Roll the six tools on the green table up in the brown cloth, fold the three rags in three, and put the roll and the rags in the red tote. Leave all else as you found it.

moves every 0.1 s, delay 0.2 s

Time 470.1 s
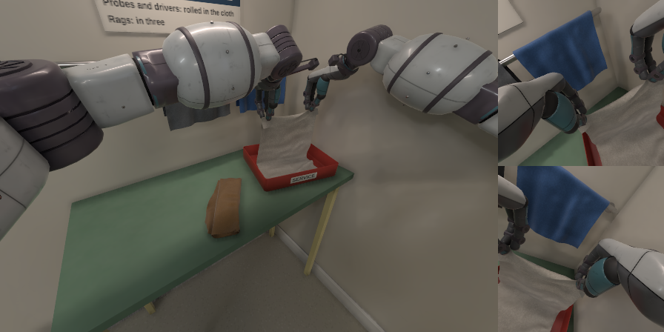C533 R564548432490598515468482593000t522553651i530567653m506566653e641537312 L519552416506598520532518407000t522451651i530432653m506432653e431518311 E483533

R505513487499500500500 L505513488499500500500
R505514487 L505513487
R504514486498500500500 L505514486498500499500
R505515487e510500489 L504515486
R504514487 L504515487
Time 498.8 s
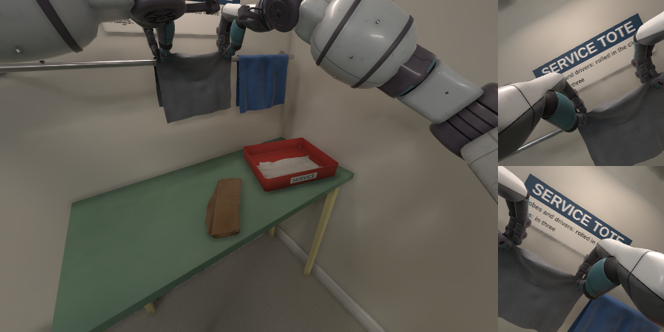C533 R486503422460576551457435563002t522550651i530571654m506573653e612530332 L445503394475576560543564436000t522451652i530431654m506431654e379497277 E483533

R504507495 L504505495
R502508497e506502497 L504505496
R501509498501499500500e506502497 L503505497501500500500
R500510499 L502505498501500501500
R500511500 L501505499
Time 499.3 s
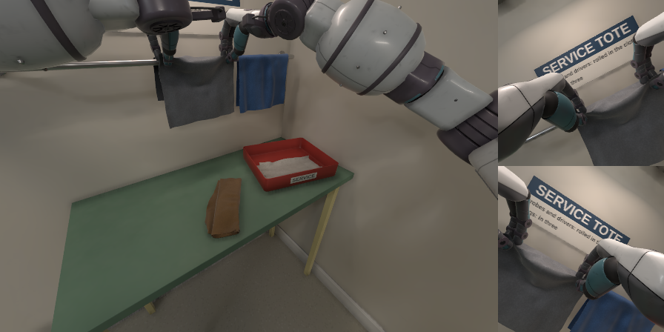C533 R487506419459576551458435563002t522550651i530571654m506573653e615532331 L448506392474575561542565437000t522451652i530431654m506431654e379498277 E483533

R499511501500500501500 L501504499
R499510501 L500505499
R500509501501500500500 L500504499501500500500
R500506501501500500500 L500503499
R500504500 L500502500
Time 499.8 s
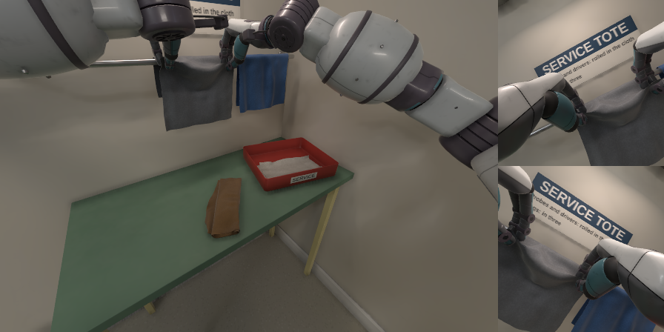C533 R487511419458575552458434562002t522550651i530571654m506573653e616535330 L448508391473574561542566438000t522451652i530431654m506431654e378499277 E483533

L500501500
hold
hold
hold
hold
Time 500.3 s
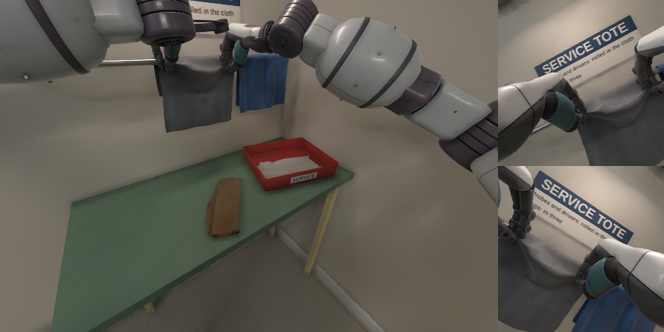C533 R487513419458574552458433562002t522550651i530571654m506573653e617536330 L449509391473574562542567438000t522451652i530431654m506431654e378499277 E483533

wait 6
Rt500501500
Rt500497501i500501500m500502501
Rt499491502i500506501m500504501
Rt499488502i500508501m500506501
Rt500490501
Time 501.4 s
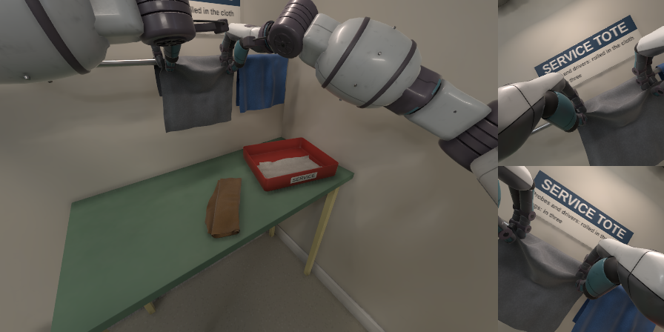C533 R487513419458574552458433562004t522548652i530571654m506574654e617536330 L449509391473574562542567438000t522451652i530431654m506431654e378499277 E483533

Rm500505500
R499501501t500498500m500504501
hold
hold
hold
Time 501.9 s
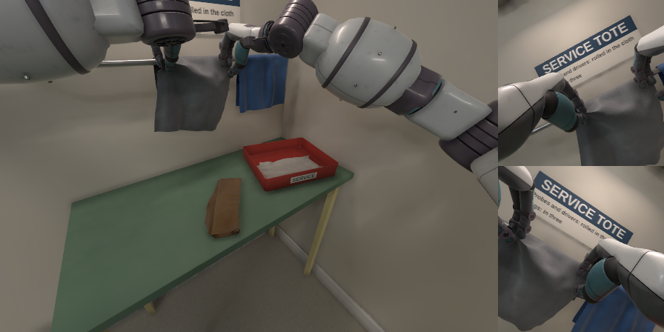C533 R487513419458574552458433562021t521537653i530579655m506578654e617536330 L449509391473574562542567438000t522451652i530431654m506431654e378499277 E483533

hold
Rm500503501
hold
hold
hold
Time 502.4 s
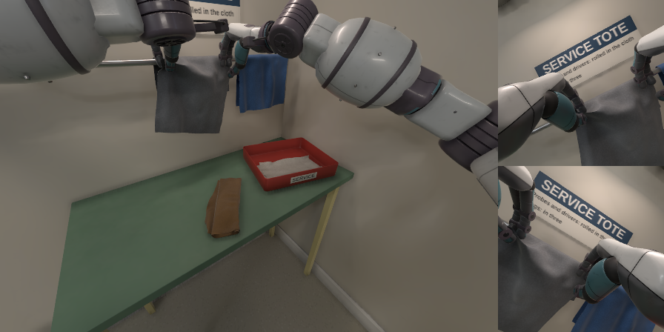C533 R487512419458574553458433561022t521537653i530579655m506579654e617536330 L449509391473574562542567438000t522451652i530431654m506431654e378499277 E483533

hold
R499501501t500498500i500502500m501506502
Rt500494500i500506500m501510502
R500500500t500491500i500509500m501515501
R501500499t500490500i500510500m500518500
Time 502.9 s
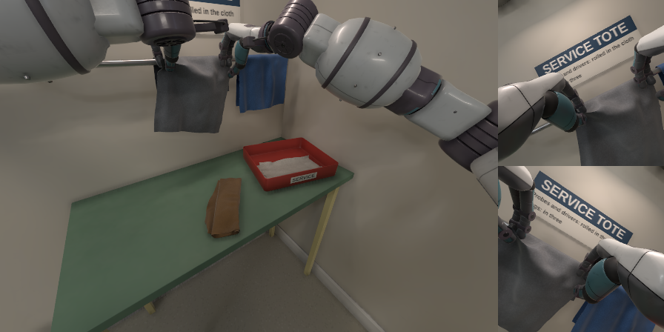C533 R487512419458574553458433561024t521536653i530580655m506580655e617536330 L449509391473574562542567438000t522451652i530431654m506431654e378499277 E483533

R501499498m500516500
R501498497m499512501
R502497497m499510501
R503497497m499506501
R503497496m499502501
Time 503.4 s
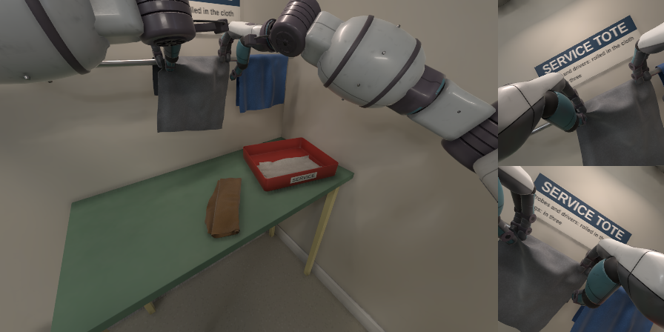C533 R488511417458574552458433562049t521525653i530591655m506597654e618536330 L449509391473574562542567438000t522451652i530431654m506431654e378499277 E483533

R503495496m500498501
R502493497m500493500 L500500500
R501490498m500492499
R500489500499500499500m500494499e497489501
R499487502
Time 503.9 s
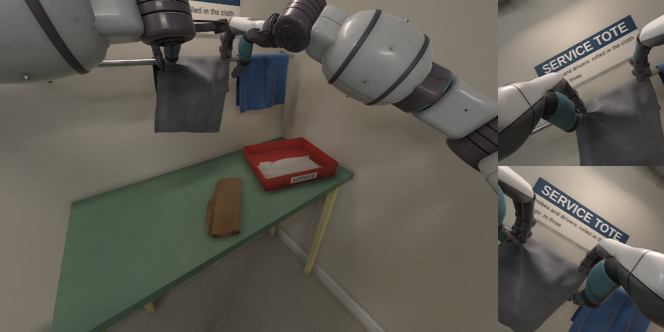C533 R489509415458574552458433562049t521524653i530591655m506596655e619534329 L449509391473574562542567438000t522451652i530431654m506431654e378499277 E483533

R498486502498500499500
R498486503
R497488504499500499500
R496492507
R495494508
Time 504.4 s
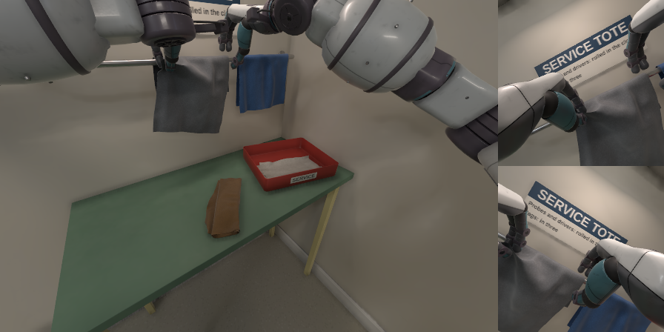C533 R489503416459576550457435563047t521524653i530591655m506592654e616530330 L448509391473574562542567438000t522451652i530431654m506431654e378500277 E483533

R495497509
R495498509
R496499508
R497499506
R498500503
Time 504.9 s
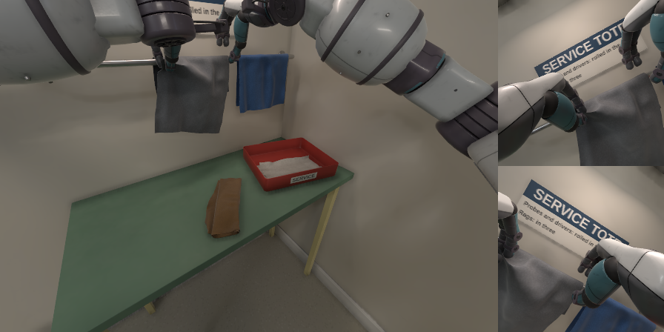C533 R486500421460577550457436563047t521524653i530591655m506592654e611528333 L448509391473574562542567438000t522451652i530431654m506431654e378500277 E483533

R499500501
hold
hold
R499501501499500500500
R498501502498500499500
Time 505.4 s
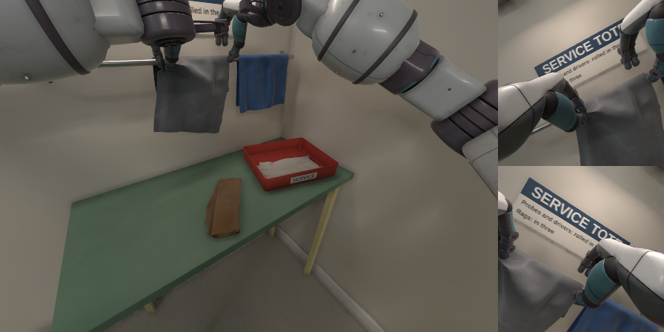C533 R486500422460576550457436563047t521524653i530591655m506592654e611528333 L448509391473574562542567438000t522451652i530431654m506431654e378500277 E483533

R497501503497500498500
R497502503496500497500
R497503504495500496500e491489503
R496503505495501496500
R495503504495500497500
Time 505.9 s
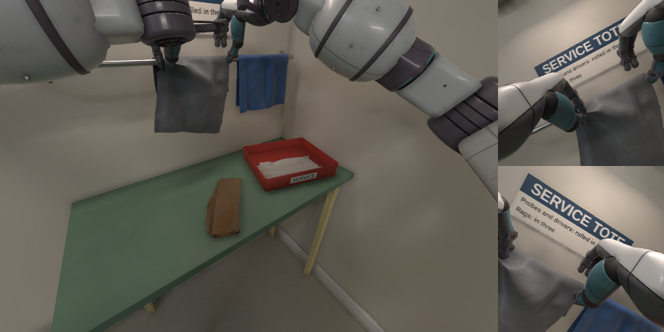C533 R485501423462580546455440566047t521524653i530591655m506592654e607526334 L448509391473574562542567438000t522451652i530431654m506431654e378500277 E483533

R496504504496500497500
R497505504497500498500
R497506504498500498500t500501500i500498500m500498500
R497507504t500504500i500495500m500495500
R497506503499500499500i500495500
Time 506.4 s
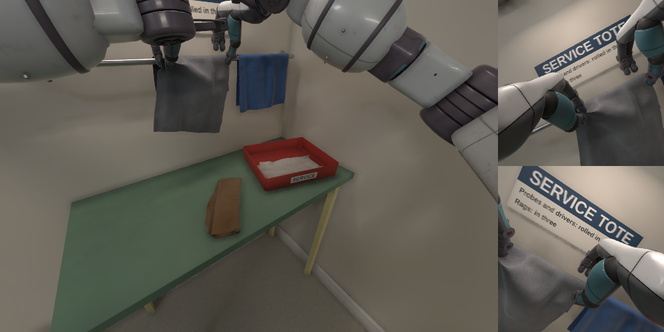C533 R483503425466585540452448571047t521524653i530591655m506591654e603523336 L449508391473574562542567438000t522451652i530431654m506431654e378499277 E483533

R498505503t500504500i500495500m500495500
R499503502t500504500i500495500m500495500
R499502501499500500500t500504500i500495500m500495500
Rt500504500i500495500m500495500
R500500500t500504500i500495500m500495500
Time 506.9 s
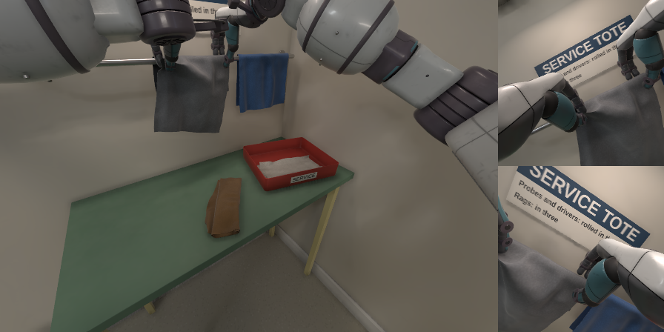C533 R482506426467586539451450571033t521530653i530583655m506584654e602524336 L449508391473574562542567438000t522451652i530431654m506431654e378499277 E483533

Rt500504500i500495500m500495500
Rt500505500i500494500m500495500
R500501500t500505500i500493500m500494500
Rt500505500i500497499m500494499
Rt500505500m500498499
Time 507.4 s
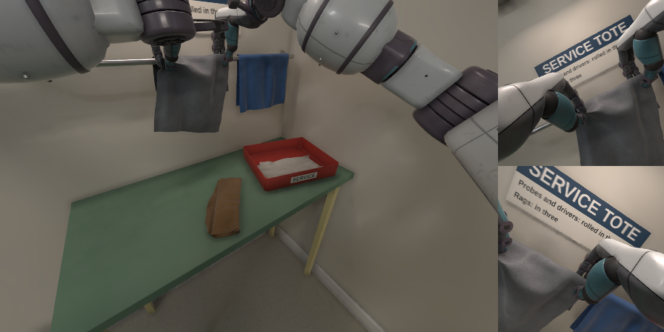C533 R482505426467586538451450572021t521536653i530578656m505578655e601523336 L449508391473574562542567438000t522451652i530431654m506431654e378499277 E483533

Rt500505500
Rt500505500
R501500499t500506500
R501499499t500507499
R501498499t500504499i500496499
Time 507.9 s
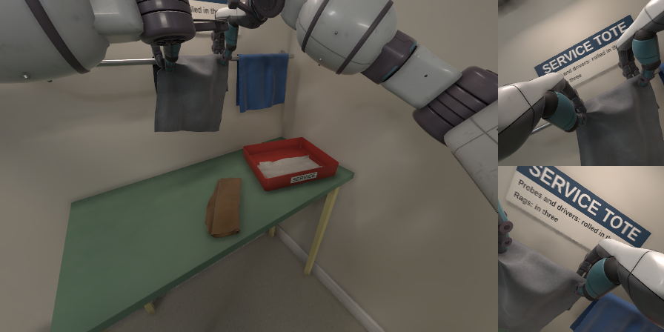C533 R481506426467586538451450572017t522541654i530578655m505578656e601524336 L449508391473574562542567438000t522451652i530431654m506431654e378499277 E483533

R501498499t500508497i500493498m501495498
R502497498t501510497i500492498m501494498
R502496498
R502496498
R501498499
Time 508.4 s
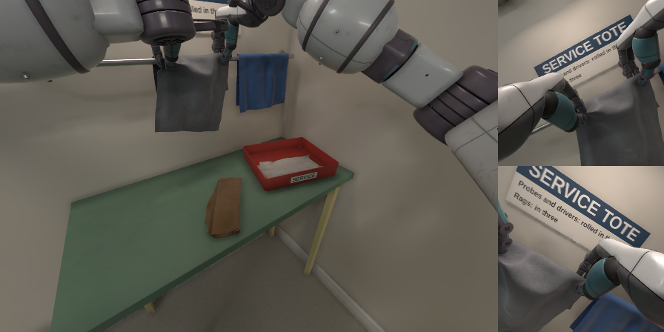C533 R482505426467587538451450572015t522543654i530577655m506578655e602523336 L449508391473574562542567438000t522451652i530431654m506431654e378499277 E483533

R501499499
R501500500
R501499500t500503499
R501498499
R501497499
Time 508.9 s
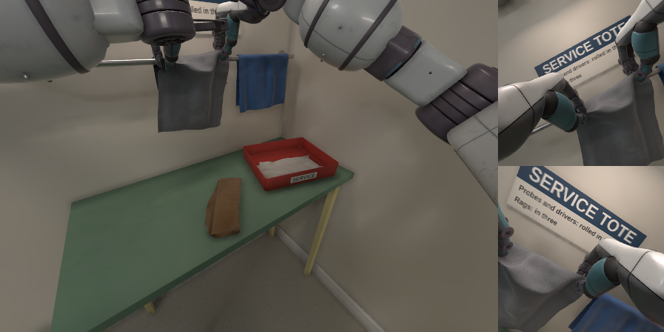C533 R483503425467586538451450572004t522549652i530573654m506574654e602522336 L449508391473574562542567438000t522451652i530431654m506431654e378499277 E483533

R501497499
R501497499
R501498499
R501498499
R501498499
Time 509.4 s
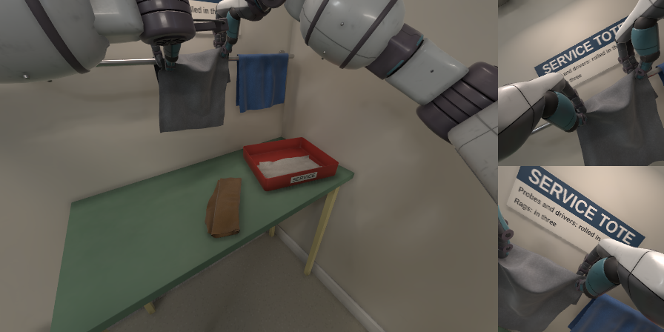C533 R483502424467587538451450572002t522550652i530571653m506573654e602522336 L449508391473574562542567438000t522451652i530431654m506431654e378499277 E483533

hold
hold
hold
hold
hold
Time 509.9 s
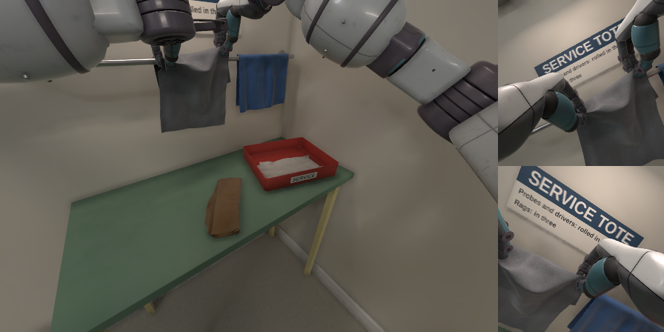C533 R483501424467587538451450572002t522550652i530571653m506573654e602522336 L449508391473574562542567438000t522451652i530431654m506431654e378499277 E483533

hold
hold
Lt500496499m500501500
Lt500499499i500501499m500499500
Lt500506500i500496500m500495500
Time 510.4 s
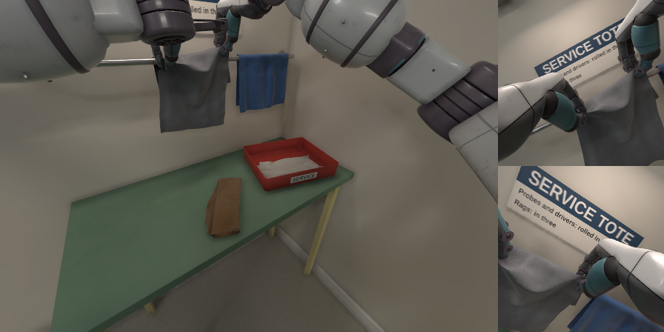C533 R483501424467587538451450572001t522550652i530571653m506573654e602522336 L449508391473574562542567438000t522451652i530431654m506431654e378499277 E483533

Lt500511501i500491501m500491501
Lt500511501i500491501m500492501
hold
hold
hold
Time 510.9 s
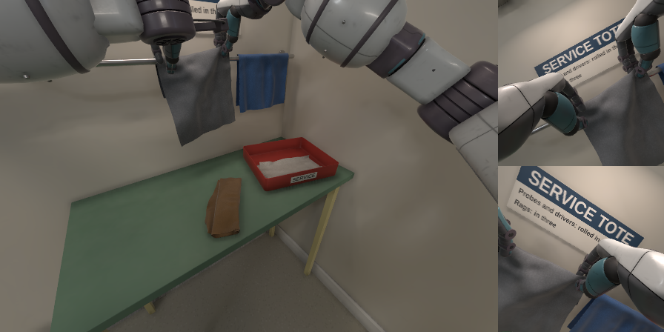C533 R483501424467587538451450572001t522550652i530571653m506573654e602522336 L449508391473574562542567438019t522461653i530422654m506422655e378499277 E483533

hold
hold
hold
hold
hold
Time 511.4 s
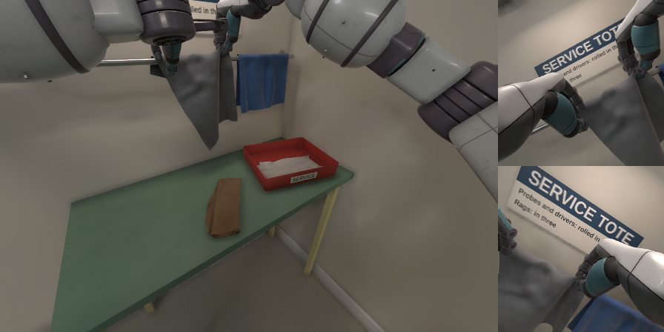C533 R483501424467587538451450572001t522550652i530571653m506573654e602522336 L449508391473574562542567438021t522463653i530421655m506421655e378499277 E483533

hold
hold
hold
Lt500501500i500499500m500499500
Lt500505500i500495500m500495500
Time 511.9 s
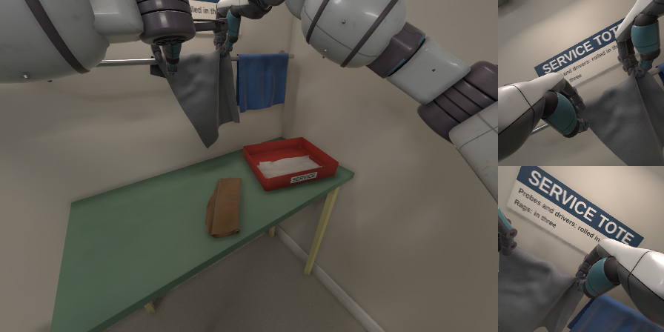C533 R483501424467587538451450572001t522550652i530571653m506573654e602522336 L449508391473574562542567438021t522463653i530421655m506421655e378499277 E483533

L501499499t500508500i500492500m500492500
L501498498t500510500i500490500m500490500e501495499
L502498496t500508500i500492500m500492500
L502497495i500496500
L503498495
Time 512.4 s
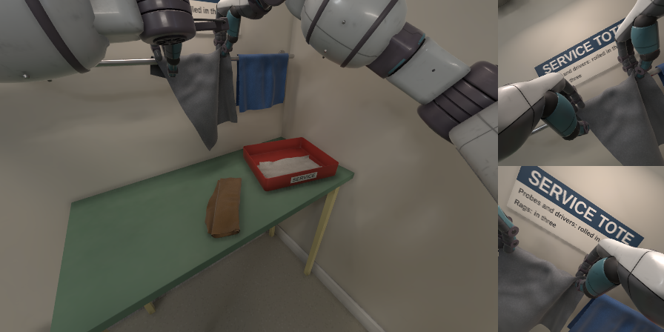C533 R483501424467587538451450572001t522550652i530571653m506573654e602522336 L449508390473574562542567438037t521470653i530413655m506413655e378499277 E483533

L503496496
L503496495
L503495495
L502495496
L501495499
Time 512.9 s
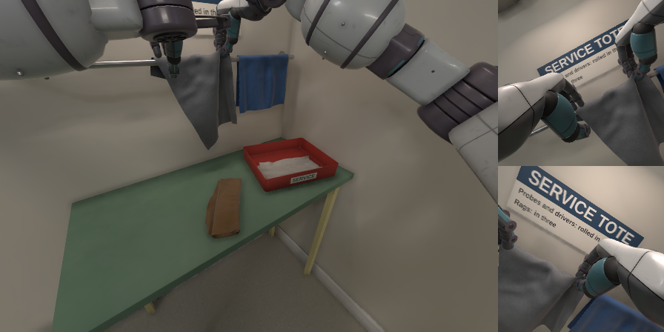C533 R483502424467587538451450572001t522550652i530571653m506573654e602522336 L450507388473574562542567438046t521475653i530409655m506408655e378498277 E483533

L499494501
L498493503
L497493504
L497493505e502495499
L496493505
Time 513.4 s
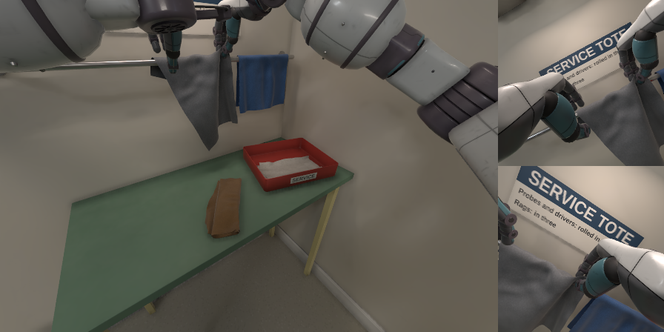C533 R483502424467587538451450572001t522550652i530571653m506573654e602522336 L450504388473574562542567438046t521475653i530409655m506408655e379497277 E483533

L495495506
L493497507
L492498508
L492499508
L494500507
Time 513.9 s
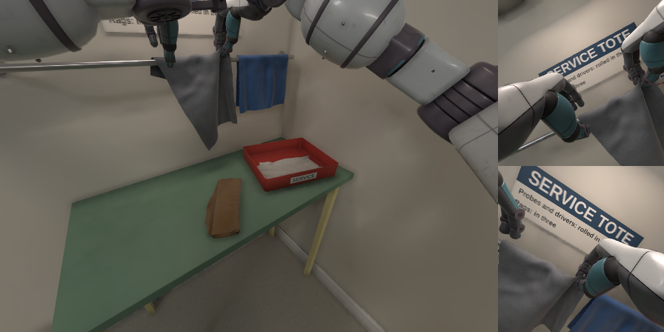C533 R483502424467587538451450572001t522550652i530571653m506573654e602522336 L448501391473574562542567438046t521475653i530409655m506408655e379496276 E483533

L495500505
L497499503
L498499501
hold
hold
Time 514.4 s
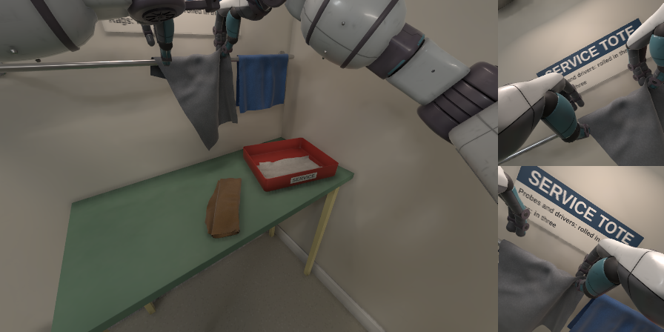C533 R483502424467587538451450572001t522550652i530571653m506573654e602522336 L445501394473574562542567438046t521475653i530409655m506408655e378497276 E483533

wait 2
L500501501
L500502502
L500504504
L500505505e501500501
L499506506e501500501
L499505506
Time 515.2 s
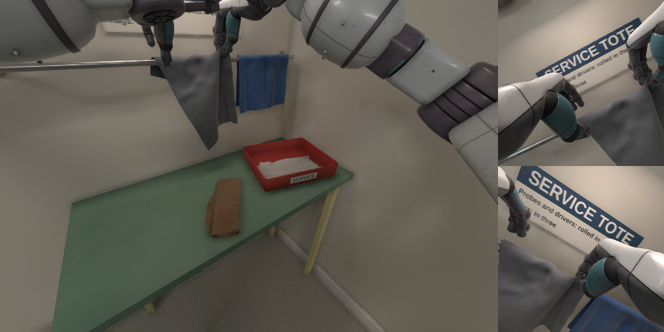C533 R483502424467587538451450572001t522550652i530571653m506573654e602522336 L445501395473574562542567438046t521475653i530409655m506408655e378498277 E483533

L499507506
L500507507t500497500i500501500m500502500
L500507507t500494500i500505500m500505500
L500506507m500505500
L499505505t500496500i500505500m500505500
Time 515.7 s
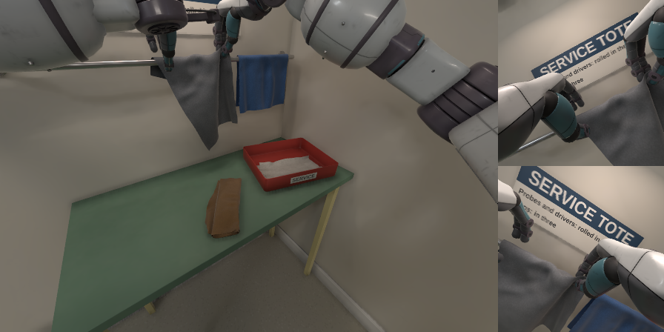C533 R483502424467587538451450572001t522550652i530571653m506573654e602522336 L444505398473574562542567438043t521473653i530410655m506410655e379499278 E483533

L500504504t500497500i500505500m500505500
L500503502t500497500i500505500m500505500
Lt500497500i500505500m500505500
Lt500496500i500505500m500505500
Lt500496500i500505500m500505500
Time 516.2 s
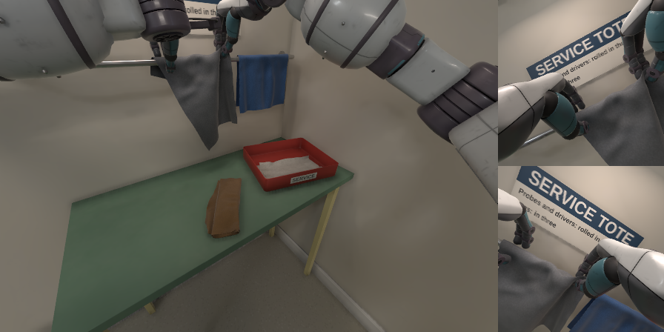C533 R483502424467587538451450572001t522550652i530571653m506573654e602522336 L444507400473574562542567438028t522467653i530418655m506418655e380501279 E483533

Lt500496500i500505500m500505500
Lt500496500i500505500m500506500
Lt500496500i500506500m500506499
Lt499496500i500507499m500507499
Lt499495500i500506499m500502499
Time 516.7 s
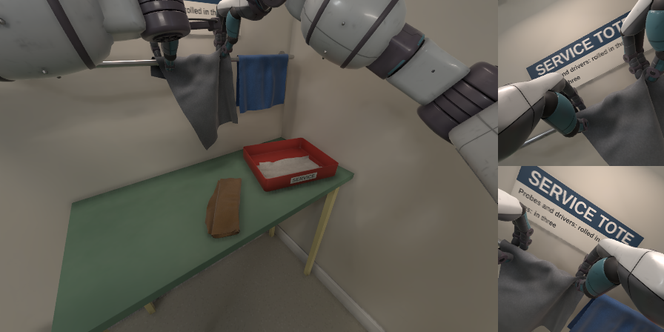C533 R483502424467587538451450572001t522550652i530571653m506573654e602522336 L444507400473574562542567438018t522462653i530424655m506424655e380500279 E483533

Lt500494500i500503499
L501501500t500496499i500506498m500505498
L501500499t501492498i500509498m500507498
L501499498t501491497i500510497m501508498
L501499497
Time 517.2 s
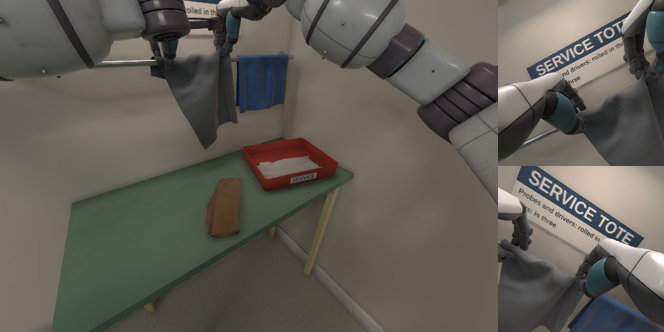C533 R483502424467587538451450572001t522550652i530571653m506573654e602522336 L444507400473574562542567438015t521460654i530425656m505424656e380500279 E483533

L502498497i499510497
L502498497
L502498497m500507497
L502499498
L501500499
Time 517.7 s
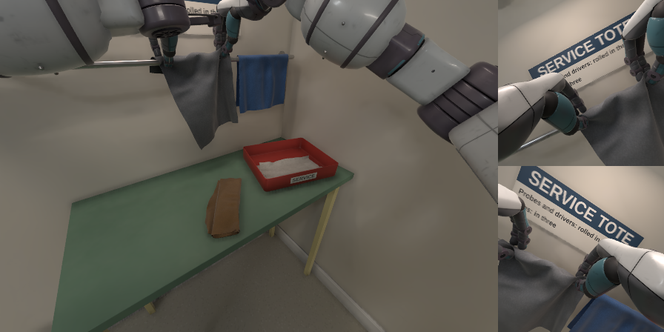C533 R483502424467587538451450572001t522550652i530571653m506573654e602522336 L445505399473574562542567438006t522456653i530431654m506428655e380500279 E483533

L501500499e500496498
L501499498
L501498497
L501497497
L501497498t500498500i500501500m500501500
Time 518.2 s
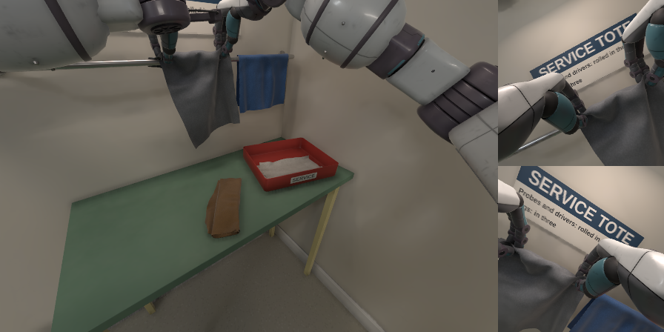C533 R483501424467587538451450572001t522550652i530571653m506573654e602522336 L445504398473574562541567438001t522454652i529433654m506431654e380498278 E483533

L501497498
L501497498t500497499i500502499
Lt500496499i500503499m500502500
L500498499
L500499499
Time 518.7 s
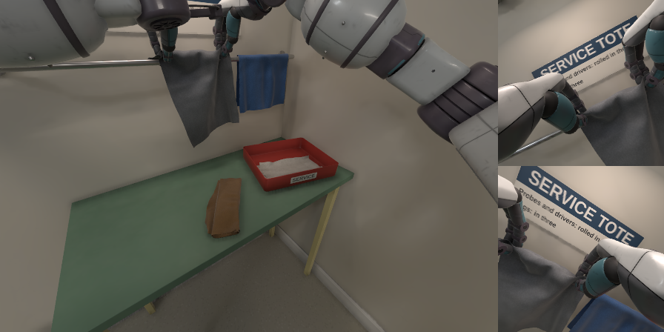C533 R483501424467587538451450572001t522550652i530571653m506573654e602522336 L446503397473574562542567438000t522453652i529433654m506432654e380498278 E483533

Li500504499
hold
Lt500496499
Lm500501499
hold
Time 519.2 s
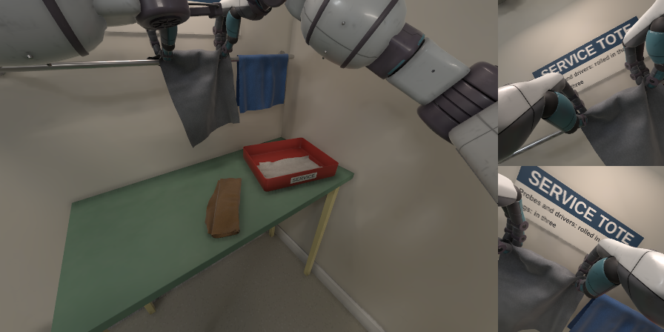C533 R483502424467587538451450572001t522550652i530571653m506573654e602522336 L446502397473574562542567438000t522453652i530433654m506433654e380497278 E483533

hold
R500499500 L500499501
R500498500 L500498501499500500500
R499497500 L499497502498500499500
R499496500 L498496504497500498500
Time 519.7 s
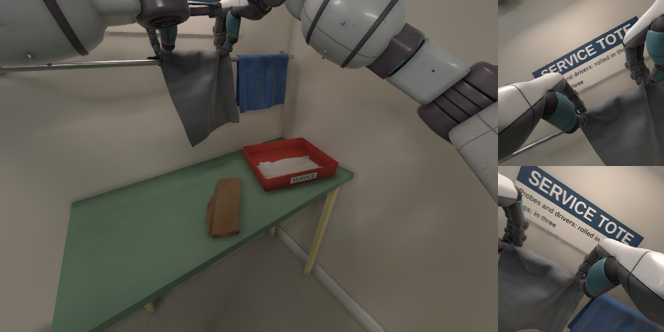C533 R483501424467587538451450572001t522550652i530571653m506573654e602522336 L446502397473574562542567438000t522453652i530433654m506434653e380497278 E483533

R499494500 L498495505496500497500
R499493500 L497494505495500497500
R499493500 L497494506496500497500
R498493499 L497494506496500497500
R498493499 L497496506496500497500e504495501
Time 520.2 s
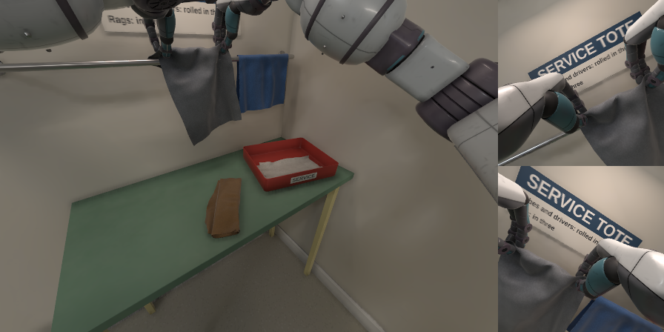C533 R483498424467587538451450572001t522550652i530571653m506573654e601520336 L445500399477580556545560433000t522453652i530433654m506434653e382496279 E483533

R498493500 L497496506496500497500
R499493500 L497498506497500498500
R499493500e498492499 L496499506497500498500
R499494500 L496501505497500498500
R499493500 L496501504498500498500
